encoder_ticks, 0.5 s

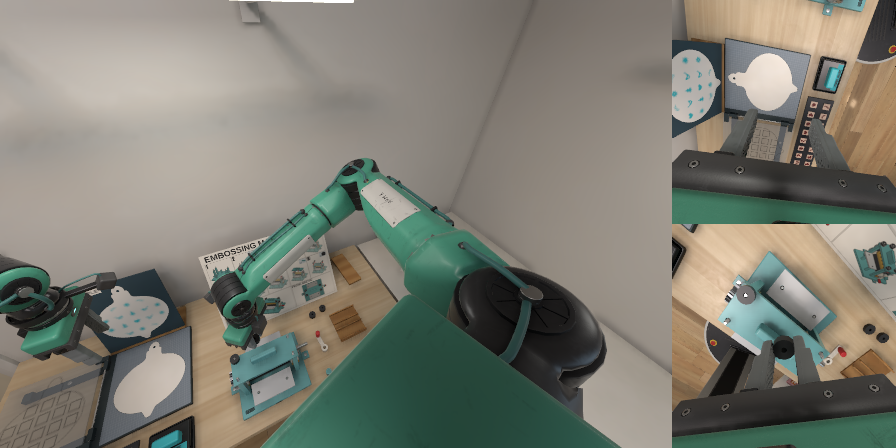R joints 82 30 -112 112 72 -69 -126, 464 -91 196, 0 1 -100, 55 -84 -1, 22. L joints 102 33 -115 97 -82 70 -48, 608 158 333, 0 0 -100, -95 31 0, 59. Torso joints 864. Base. Camera 118 -58 843, 54 -52 -66, -69 -73 0
2977,2390,773,3325,2869,1268,611,22,3204,2421,738,3146,1111,2847,1507,59,864,0,0,2048

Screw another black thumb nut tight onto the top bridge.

2997,2306,777,3326,2893,1252,444,0,3204,2421,738,3146,1111,2847,1506,59,864,0,0,2048
